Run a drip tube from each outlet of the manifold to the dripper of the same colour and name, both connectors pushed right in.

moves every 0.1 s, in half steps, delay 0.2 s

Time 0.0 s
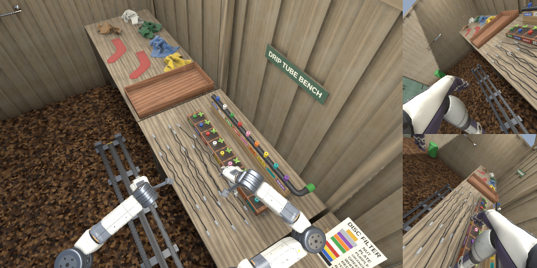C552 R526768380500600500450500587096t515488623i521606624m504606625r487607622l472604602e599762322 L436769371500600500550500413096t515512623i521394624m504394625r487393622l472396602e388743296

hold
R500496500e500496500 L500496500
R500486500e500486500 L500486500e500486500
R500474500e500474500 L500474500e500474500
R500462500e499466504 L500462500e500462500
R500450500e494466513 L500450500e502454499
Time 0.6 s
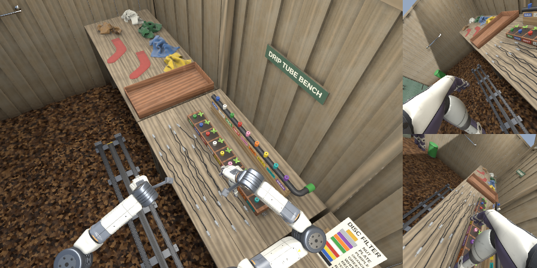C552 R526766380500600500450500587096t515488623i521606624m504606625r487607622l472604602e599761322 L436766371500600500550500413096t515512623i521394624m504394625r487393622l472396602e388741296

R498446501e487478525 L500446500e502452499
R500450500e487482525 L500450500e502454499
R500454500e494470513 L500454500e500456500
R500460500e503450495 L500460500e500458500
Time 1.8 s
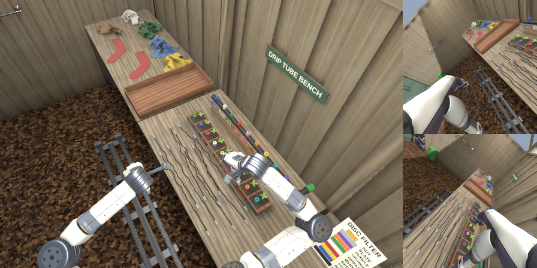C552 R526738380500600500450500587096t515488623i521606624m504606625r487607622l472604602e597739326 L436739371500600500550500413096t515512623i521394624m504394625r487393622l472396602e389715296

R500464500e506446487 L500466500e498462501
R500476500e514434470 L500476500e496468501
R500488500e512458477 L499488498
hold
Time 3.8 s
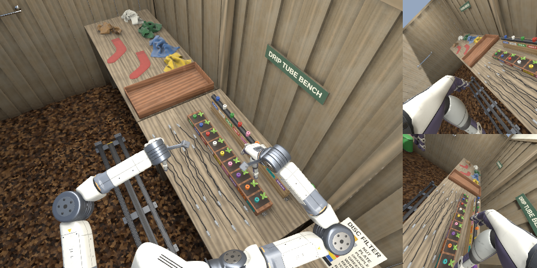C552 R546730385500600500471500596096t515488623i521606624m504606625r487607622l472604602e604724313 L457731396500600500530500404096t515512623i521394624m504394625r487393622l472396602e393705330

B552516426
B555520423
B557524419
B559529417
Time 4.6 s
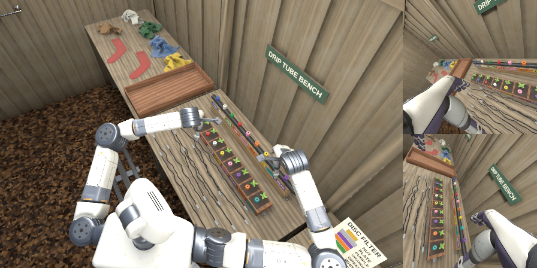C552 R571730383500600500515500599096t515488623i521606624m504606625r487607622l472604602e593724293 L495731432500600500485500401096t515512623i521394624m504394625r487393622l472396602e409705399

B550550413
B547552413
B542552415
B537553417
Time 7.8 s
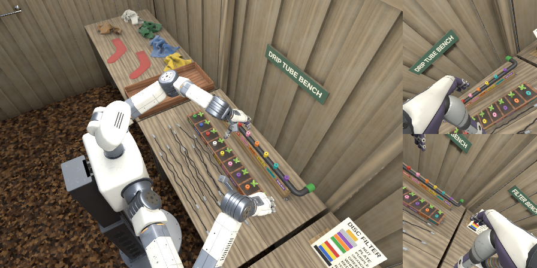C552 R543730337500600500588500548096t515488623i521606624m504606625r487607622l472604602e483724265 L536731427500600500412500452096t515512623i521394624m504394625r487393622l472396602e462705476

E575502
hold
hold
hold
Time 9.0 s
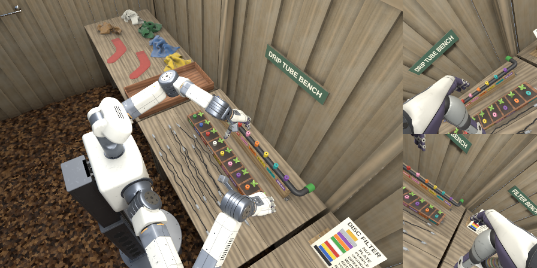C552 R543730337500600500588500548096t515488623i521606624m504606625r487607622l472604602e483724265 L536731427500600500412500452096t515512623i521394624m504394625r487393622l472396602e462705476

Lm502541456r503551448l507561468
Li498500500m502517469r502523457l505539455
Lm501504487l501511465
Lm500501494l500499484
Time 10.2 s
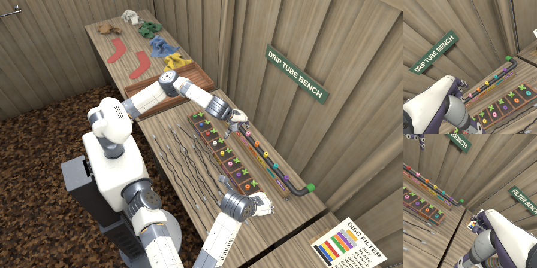C552 R543730337500600500588500548080t515488623i517606624m504561609r488562613l474577609e483724265 L536731427500600500412500452072t515512623i515394624m506456575r490461568l479461560e462705476

Rm500499494r500500495l500500486
Rm500500495r500501495l501500495
Rl501501496
R502504505504500502500r500500498l501500498
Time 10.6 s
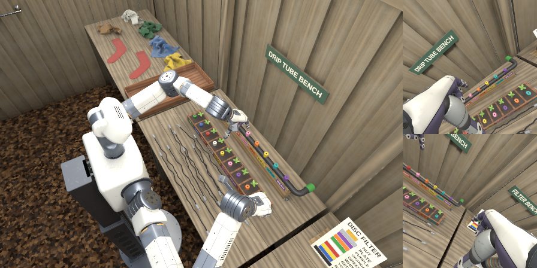C552 R543730337500600500588500548072t515488623i515605624m506543578r490539571l478538563e483724265 L536731427500600500412500452072t515512623i515394624m506456575r490460567l479461559e462705476

R503508515509502505500r500500499l500501499
R505512525514504508500
R505518537521506511500
R506522547526508514500
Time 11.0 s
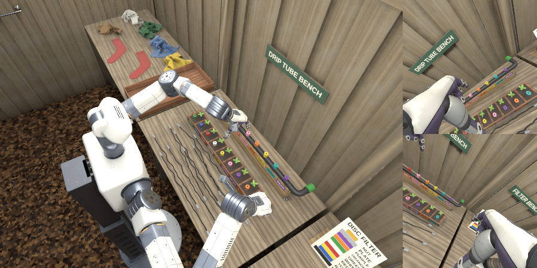C552 R543731338499600503588500548072t515488623i515606624m506543574r490540567l479538560e483724266 L536731427500600500412500452072t515512623i515394624m506456575r490460566l479461559e462705476

R506526556531510519500
R507528563537512525500
R507528570543516530500
R507530579546520536500
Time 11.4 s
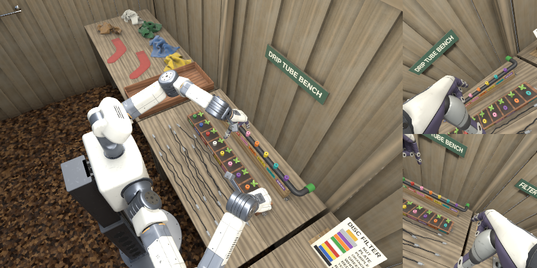C552 R543735348489597520590501543072t515488623i515606624m506543574r490540566l479539560e486727267 L536731427500600500412500452072t515512623i515394624m506456575r490460566l479461559e462705476

R506530581550522543500
R505530583553524549500
R507530583555528557500
R509530584558532566500
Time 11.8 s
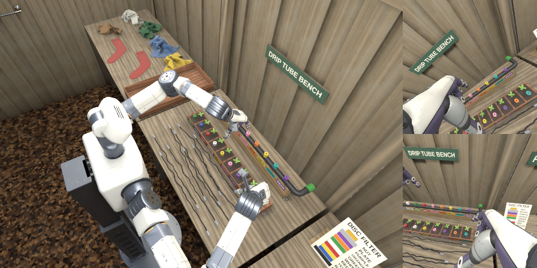C552 R544740365471580552594513533072t515488623i515606624m506543574r490540566l479539560e491733270 L536731427500600500412500452072t515512623i515394624m506456575r490460566l479461559e462705476

R513530580559536575500
R519532574558538582500
R525538568558540591500
R529548559556542594500
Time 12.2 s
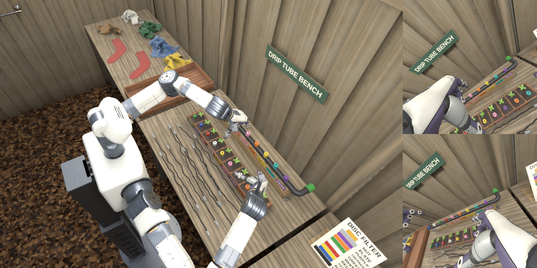C552 R545745384459535584587544524072t515488623i515606624m506543574r490540566l479539560e495741273 L536731427500600500412500452072t515512623i515394624m506456575r490460566l479461559e462705476

R529564552555544596500
R522578548551544594500
R508592543548542592500
R496598537549540590500
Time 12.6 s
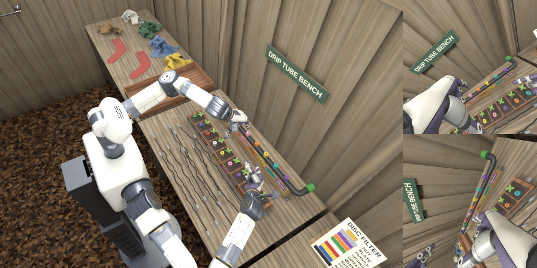C552 R552752397484476596551581529072t515488623i515606624m506543574r490540566l479539560e497753278 L536731427500600500412500452072t515512623i515394624m506456575r490460566l479461559e462705476

R485602528550538589500
R475608521551538591500e489556521
R466608511551538591500e487550520
R462598502557540592500e485546519
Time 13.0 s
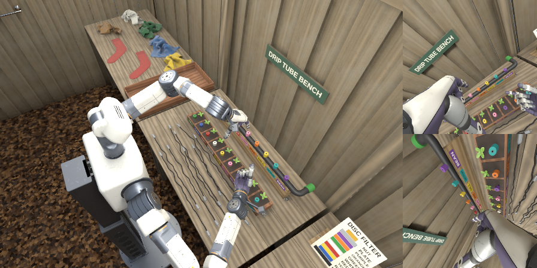C552 R554771404536450579505585552072t515488623i515606624m506543574r490540566l479539560e496766282 L536731427500600500412500452072t515512623i515394624m506456575r490460566l479461559e462705476

R487570486562546591500e491534520
R530532471564552587500e508512518
R559508459562556584500e524492515
R563506452556554576500e527484513
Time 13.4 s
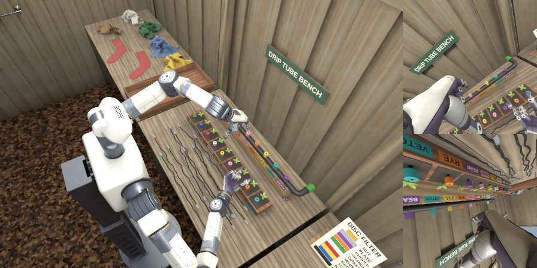C552 R550791403584466542478551584072t515488623i515606624m506543574r490540566l479539560e493775286 L536731427500600500412500452072t515512623i515394624m506456575r490460566l479461559e462705476

R552512451551552569500e526482512
R537520452546552566500e524482511
R522524455544552562500e526480512
R508528456539552558500e523482512
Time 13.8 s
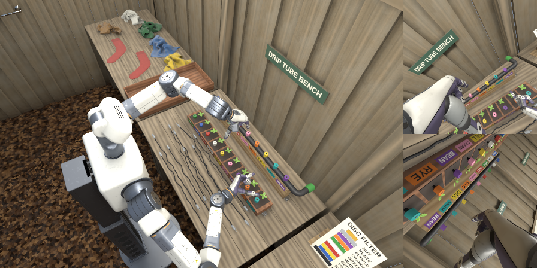C552 R562796393599510500500504600072t515488623i515606624m506543574r490540566l479539560e498773289 L536731427500600500412500452072t515512623i515394624m506456575r490460566l479461559e462705476

R500528459533550552500e519482511
R491528461528548549500e518482510
R484526466524544545500e518484510
R478522470519542540500e516486509
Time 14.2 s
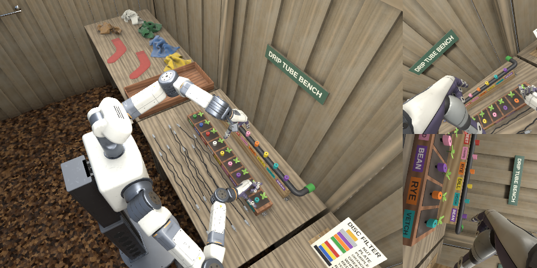C552 R564803382581553475539483591072t515488623i515606624m506543574r490540566l479539560e502769291 L536731427500600500412500452072t515512623i515394624m506456575r490460566l479461559e462705476

R477518471516538534500e514484508
R476514473512536529500e512486507
R474512477508532527500e511488506
R476508482505526523500e509490505
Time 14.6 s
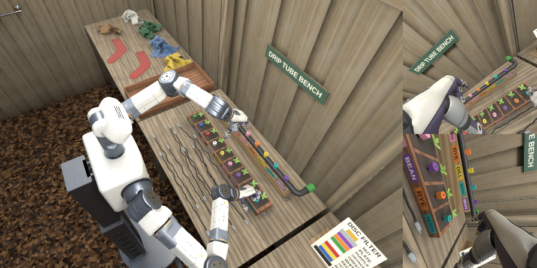C552 R559809375552578465568487572072t515488623i515606624m506543574r490540566l479539560e506766293 L536731427500600500412500452072t515512623i515394624m506456575r490460566l479461559e462705476

R479506484504522518500e507492504
R483504486504518514500e505494503
R487504491501514510500e504496500
R492500493501510507500
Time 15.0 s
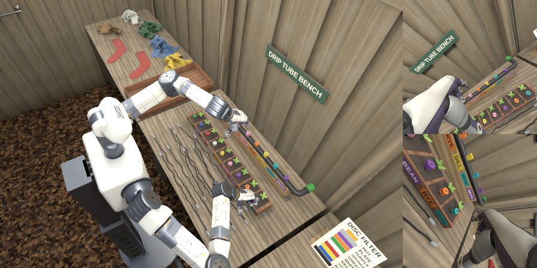C552 R553811371531586460583496556072t515488623i515606624m506543574r490540566l479539560e507763294 L536731427500600500412500452072t515512623i515394624m506456575r490460566l479461559e462705476

hold
R498500499
hold
hold
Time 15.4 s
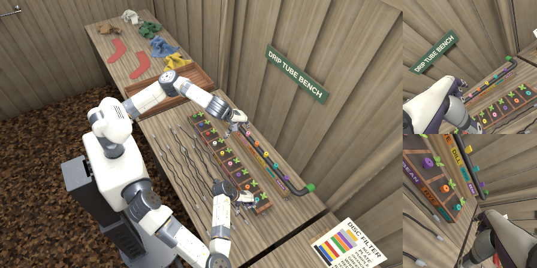C552 R551811369523588459587500550072t515488623i515606624m506543574r490540566l479539560e508763294 L536731427500600500412500452072t515512623i515394624m506456575r490460566l479461559e462705476

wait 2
L501506510
L502518526
L504532548e492536536
L502546567497498501500e486552551
L500562584e480566562
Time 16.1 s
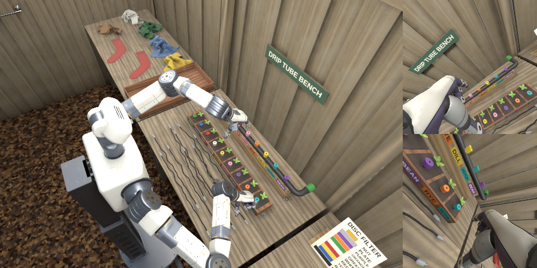C552 R551811369523588459587500550072t515488623i515606624m506543574r490540566l479539560e508763294 L536732429500600500412500452072t515512623i515394624m506456575r490460566l479461559e461706478

L495578602500498500500e467576573
L484594614502496501500e455590578
Re500500500 L472606623504496502500e442600578
L456618631505494503500e426606578
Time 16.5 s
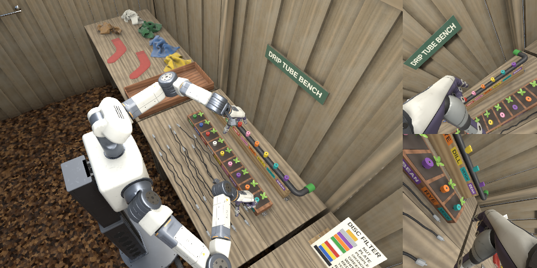C552 R551811369523588459587500550072t515488623i515606624m506543574r490540566l479539560e508763294 L536744445499600499413499451072t515512623i515394624m506456575r490460566l479461559e457719490

L439626633509494505500e406606576
L422630631512494507500e392600569
L405628624517496507500e383592557
L390622615519496508500e372580547
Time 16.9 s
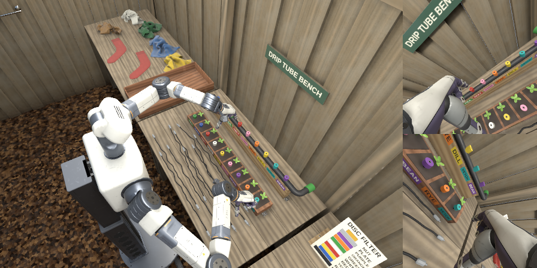C552 R551812369523588459587500550072t515488623i515606624m506543574r490540566l479539560e508763294 L527768472497600503415499448072t515512623i515394624m506456575r490460566l479461559e442740506

L380610603521498511500e368564538
L377594592522498514500e371546528
L376582578522500514500e376532519
L381566565522502514500e384518512
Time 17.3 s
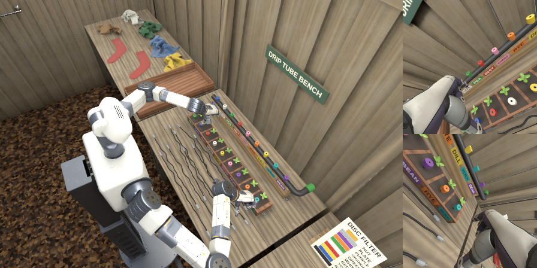C552 R551811369523588459587500550072t515488623i515606624m506543574r490540566l479539560e508763294 L505793497491598515416501446072t515512623i515394624m506456575r490460566l479461559e416757517

L392550553522504514500e399506506
L405536541520506513500e414496503
L422524530517504511500e431492501
L438516521512504511500e448492499
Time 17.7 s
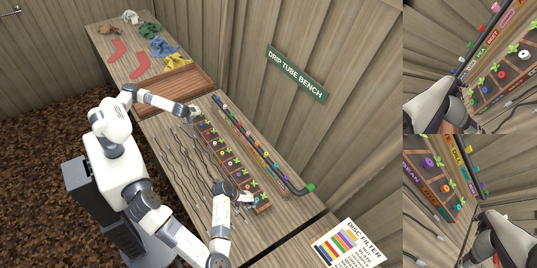C552 R551811369523588459587500550072t515488623i515606624m506543574r490540566l479539560e508763294 L480808512482594531415501447072t515512623i515394624m506456575r490460566l479461559e392761520

L458510514508502507500
L478506506504502505500
hold
hold
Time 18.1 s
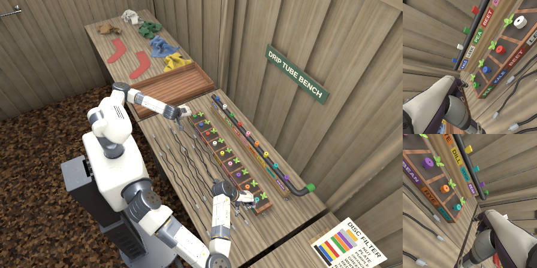C552 R551811369523588459587500550072t515488623i515606624m506543574r490540566l479539560e508763294 L466811517477589540414500450072t515512623i515394624m506456575r490460566l479461559e380759520

hold
R493504496t500508502i500493502 L495504493t500492502i500507502
R483510493t500512501i500489501 L489508483t500488501i500511501
R474514488t500511501i500488501 L484514475501500498500t500489501i500512501
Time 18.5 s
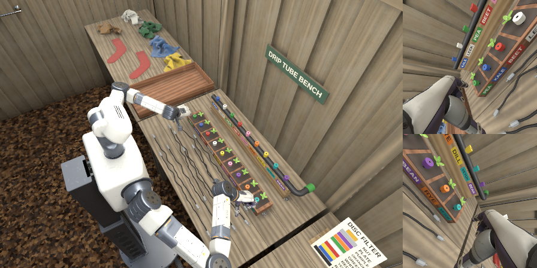C552 R551811369523588459587500550072t515488623i515606624m506543574r490540566l479539560e508763294 L465812517476588541413500450072t515512623i515394624m506456575r490460566l479461559e379759520

R472514489501500498500t500510498i500488495 L483516473t500490498i500512495
R470516488t500509493i500488487 L480516471t500491493i500512487
R468518487501502498500t500512486i501487483 L479518468t500488486i501513483
R463522484t501511484i501490487 L478522465500502500500t501489484i501510487
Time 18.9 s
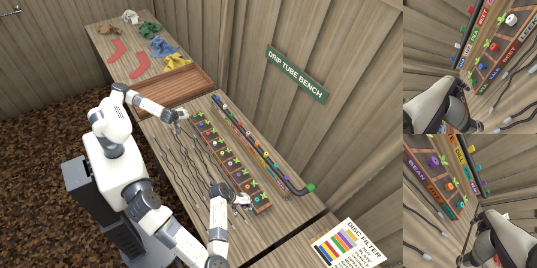C552 R546814367524588459587500550051t515501624i516590625m506543574r490540566l479539560e506763292 L463814513477588541413501450051t515499624i515410625m506456575r490460566l479461559e378760519

R461522483t501512488i501490494 L476522464501502498500t501488488i501510494
R461522483t501512494i501490499 L475522462t501488494i501510499
R459522482501502498500t500510498i500495500 L474522461t500490498i500505500
R459524482t501508500i501495500 L475522462t501492500i501505500
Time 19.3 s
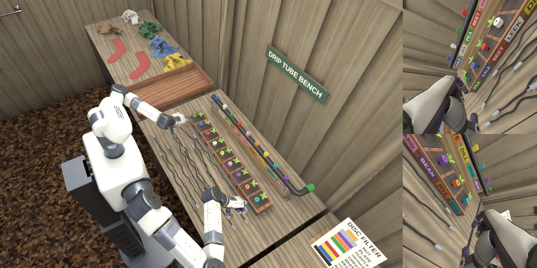C552 R539818364524588460587498549028t516516608i517575607m506543574r490540566l479539560e503764289 L458818506478588542413502451028t516484608i517425607m506456575r490460566l479461559e377762518

R459524482t500499500i500497499l500500499 L475522462501500498500t500501500
R458522484t500506497i502489495m500500498r500500498l500500498 L474522461t500494497i502511495m500500497r500500497l500499498
R458522484501500498500t500501500i500498500m500500501r500501500l500500499 L474522461501502498500t500499500i500502500m500500499r500500499l500500501
R459522482m500500501e490500490 L474524461m500500501l500500501
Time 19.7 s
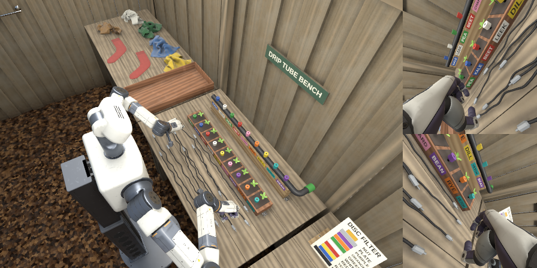C552 R531823361525588460587497548014t517526606i517567607m506543574r490540566l479539560e500765286 L453823498479588542413503451014t517474606i518433607m506456575r490460566l479461559e376766516

R459524482t501503499i500497500m500500501r500501500e490500493 L475524462t501497499i500503500m500500501l500500501
R461522483500502500500t501500500i500502501r500499500l500500501 L477522463t500500501i499498501m500500501r500500501
R463522484r500499500 L477522463
R465520485501502498500t500498501 L476522464501500498500t500502501
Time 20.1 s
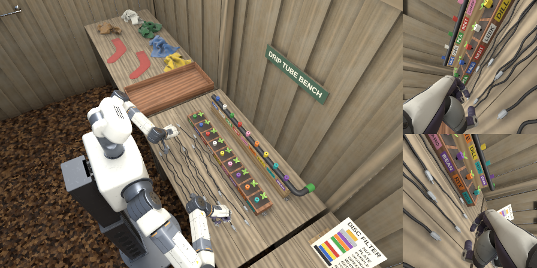C552 R522827357526588460587496548010t517529606i518564607m506543574r490541566l479539559e498765284 L447827490480588543412504452010t517471606i518436607m506456574r490460565l479461560e375771514

R466518486 L477518467
R468518487 L480516471
R473516490 L484516475500502500500e504514493
R475514491 L486516476
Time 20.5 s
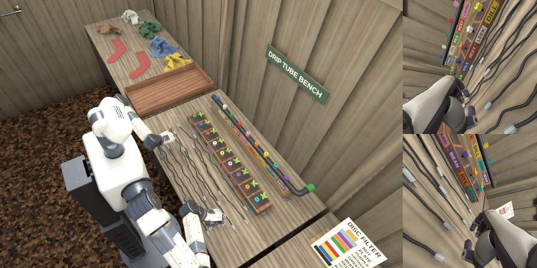C552 R514832354526588461588495547011t518528606i518566608m506543574r490540566l478539560e495767282 L443832482481588543412505452011t517472606i517434608m506456574r490460566l479461559e375776511

R480512491 L488512480
R481510492 L487510482
R486508492501502498500 L490508485
R490506497 L494506490500500500500
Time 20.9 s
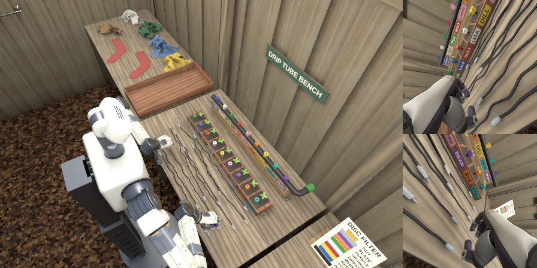C552 R509835352526588461588495547011t518528606i518566608m506543574r490540566l478539560e493768281 L439835477482588543412505453011t517472606i517434608m506456574r490460566l479461559e375779509

R496502498500500500500 L499502497
R500500500
hold
R500504500 L498502499
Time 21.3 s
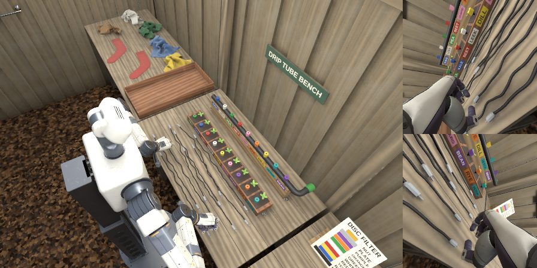C552 R507836351526588461588495547011t518528606i518566608m506543574r490540566l478539560e492769281 L438836475482588544412505453011t517472606i517434608m506456574r490460566l479461559e375780508

R495516497500496500500 L488514493500498500500
R489532494500492500500 L477528488500496500500
R487540491500492500500 L470536484500494500500
R487542491500492500500 L468538483500494500500
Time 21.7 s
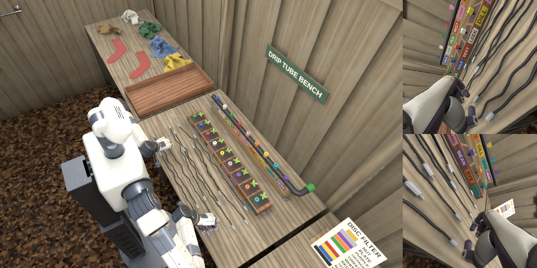C552 R507837351526588461588495548011t518528606i518566608m506543574r490540566l478539560e492769281 L437837475481588543412505452011t517472606i517434608m506456574r490460566l479461559e374781508

R492538493500494500500 L476538489500494500500
R495534497 L485536494
R498526499 L493532496500498500500
R500520500e503504506 L499524497
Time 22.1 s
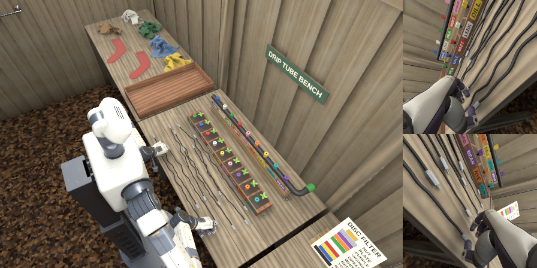C552 R505845349529588462585495552011t518528606i518566608m506543574r490540566l478539560e490771280 L431844472480588543414505449011t517472606i517434608m506456574r490460566l479461559e372784505

R500512500 L500514500
hold
Ri500499500
Rt501499502 Li500501500
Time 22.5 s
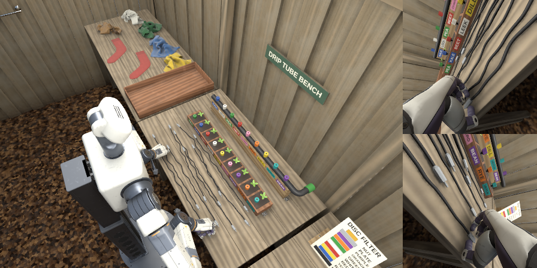C552 R504849349529588463585495553011t517529605i518566608m506543574r490540566l478539560e490772281 L430849471480588543415505448011t517471605i517434608m506456574r490460566l479461559e372785503

Rt501504502i500495501 Lt501496501i501505500
R503504499
R504502497t501504501i500495500 Li501505500
Ri501495500 Li501505500
R501504498t501502500i501495500 Lt501498500i500505500
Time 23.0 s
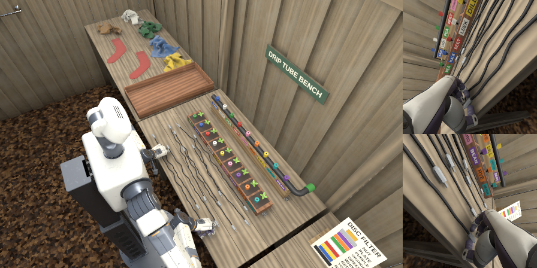C552 R504849350529588463585495553008t516531606i518563608m506543574r490540566l478539560e490772281 L431849471480588542415506448008t517469606i518436608m506456574r490460566l479461559e371785503

Rt501502500i501495500 Li500505500
R499504497t501503500i500495500 Lt501497500i501505500
Rt501503498i500496498 Li501505500
Rt503514492i503486491m500501498r500501498l501500498 L496506500t501497501i501505500
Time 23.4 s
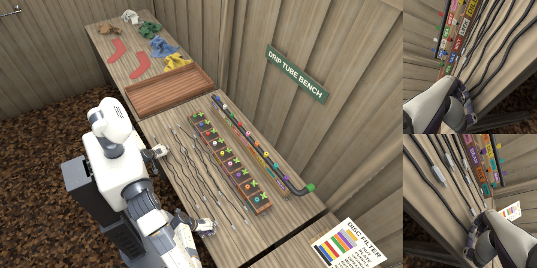C552 R505849349529588463585494553003t517533606i519559608m506543574r490540566l478539560e490772281 L431849472480588543415506448004t517467606i518439608m506456574r490460566l479461559e371785503

Rt504523485i505479484m500500497r500500497 L496506500t501496498i501506497m500500499r500500499
Rt504526483i506476482m500500497r500500497l501500497 Lt502485491i503516490m500500497r500500497l500500498
Rt504526482i506475481m500500497r500500497 Lt504476483i506524482l501500497
Rt504525484m500500497r500500497l501500497 Lt504474481i506526480m500500497r500500497
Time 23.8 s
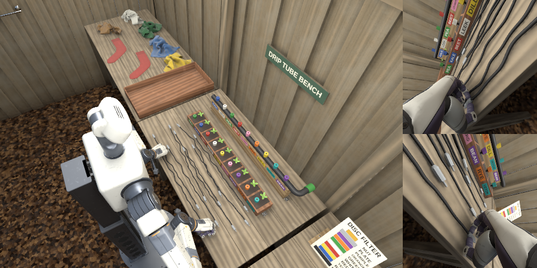C552 R505849349529588463585495553000t517535605i519557607m506543572r490540564l479539558e490771281 L431849472480588543415506448001t517465606i518441608m506456574r490460566l479461559e371785503

Rm500500497r500500497 Lm500500497r500500497l501499497
Rm500500497r500500497l500500498 Lt504474481m500500497r500500497
Rm500500497r500500497l500500498 L497504501m500500497r500500497l500500498
Lt504474480m500500497r500499497l500500498
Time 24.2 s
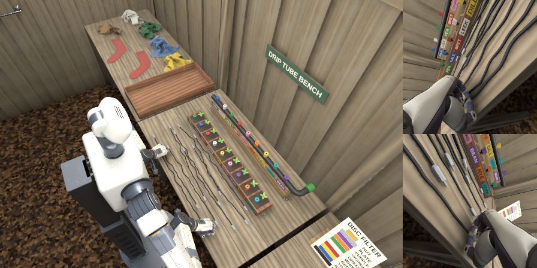C552 R505849349529588463585494553000t517537604i519557607m506543568r491540561l480539555e490771281 L431849472480588543415506448000t518464606i518441608m506456570r490460562l479460556e371785503

Rm500500497r499501498l500501498
Li506528479m500500497r500499497l500499498
hold
Rm500502499r500501499l500501499
Li506528478m500499498r500499499l500499499
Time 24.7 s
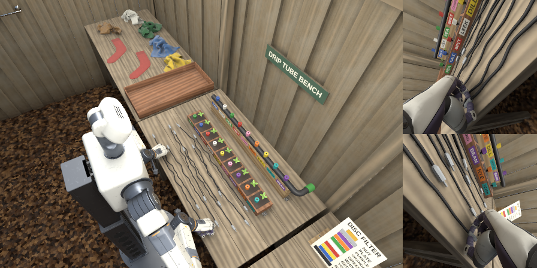C552 R505849349529588463585494553000t517537604i519557607m506543564r490540557l479540552e490771281 L431849472480588543415506448000t518463606i518440608m506456565r490459558l478459553e371785503

hold
R500496500r500502499l500501499 L497500501
R499478502 L498480499r499499499e505494507
R502454508502500501500t504522486i506476482 L504456502498500499500e506486515
R516438525509500500500t503518489i505479485m500500499r499501499l500501499 L525436516495500493500t503477483i505525482m500499499r500499499l500500499e503470524
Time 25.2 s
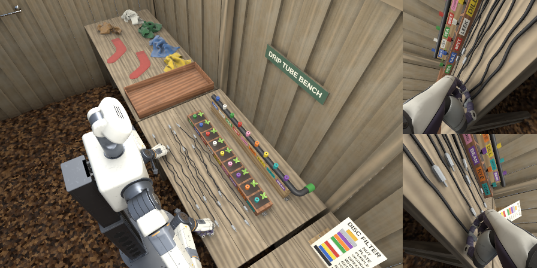C552 R504848349528588463585495553000t517537605i519557607m506545563r490542556l478542551e490771281 L431848472480588542415506448000t518463606i519440609m506455563r490458556l478458551e371785503

R532430545517500502500t502514493i504482489m500501498r499501498 L548430533489500487500t502481487i504522486m500499498r500499498l500499498e501454532
R548432567528502504500t502510496i503486492 L571434550485500481500t502485490i503518489m500499498e497440539
R557440579534502505500 L583442561481500476500t502487492i503516490m500500499e492432539
R562442586538502505500t502511495m500499501r500500501 L589442567480500471500r500499501e489428537
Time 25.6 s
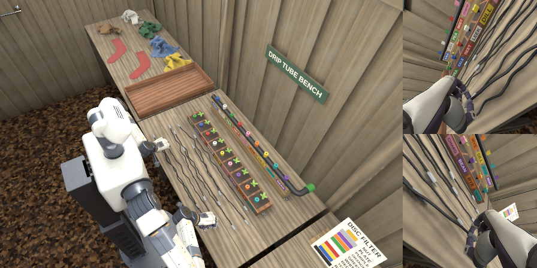C552 R509836356527591470585491552001t517536605i518557608m506546561r489544555l478543550e492767280 L437836476485591538415508448001t517464606i519441609m506454562r490457555l478458550e372779508

R556442585542504507500 L584444564477500467500t502485491i503517489m500500501r500500501l501501501
R539444583549506506500 L571444550472498460500t503482489i504519487
R522448576556508506500t502513493i503486490l501499501 L553446536466494454500t503479486i505521485
R512452575559510505500 L538450523465492451500t504477484i505523482m500501501
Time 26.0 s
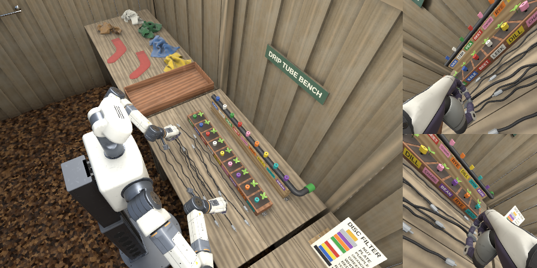C552 R520824375523597496587481546001t517535606i518557608m506545562r490543555l478543550e497765283 L456824488505597523418518445001t517464606i518441609m506454561r490457555l478458550e370766515

R508456573560510507500t502512494 L531454514466492450500t505475482i506525480
R507460575558512506500i502487491 L535458510466490450500t505473479i507527477
R509462575558514506500t502513494i503486490e498542529 L542462507465486451500t504475482i506525480
R509464580557518508500t502511495i502487491e499556540 L548464503464484453500t503478486i505522484m500499499
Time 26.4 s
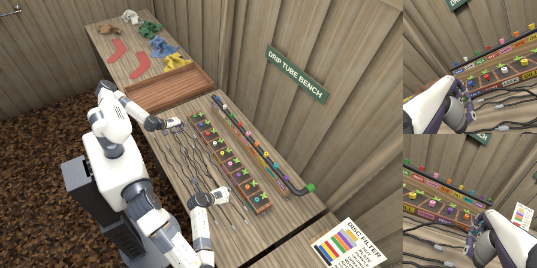C552 R523814391519592535591470529001t517535606i519557608m506545562r490543556l478542551e497767284 L465814492538592501430530435001t517464606i518441609m506455562r490457555l478458550e362753517

R507466579557518508500e492566548 L550466500464482453500t503482489i504519487m500499498r499499499l500499499
R498468572554520509500e481574551 L545466488465480456500t502486492i503515491m500499499
R488472560550522509500t501513493i503486490e472574551 L537468477467478460500
R482474545543522510500t501512494i503486491e469566549 L528474470471478466500m500500501l500501501
